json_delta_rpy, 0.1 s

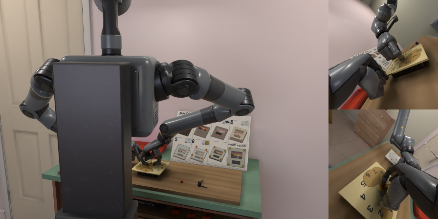R 403 -63 873, 1 -1 -100, 8 100 -1, 10, tips 17 27 108, 25 63 109, 6 45 64, -13 42 57. L 468 9 873, 16 -59 -79, -20 76 -62, 0, tips 23 -44 81, 23 -47 124, 6 -44 75, -13 -40 67. Base. Camera -789 -277 1406, 97 12 -21, 13 -99 1

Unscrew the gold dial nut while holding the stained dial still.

{"right": {"position": {"x": -0.5, "y": 0.4, "z": 0.1}, "rotation": {"roll": -0.4, "pitch": -0.1, "yaw": 10.2}, "grip": 0.00}}
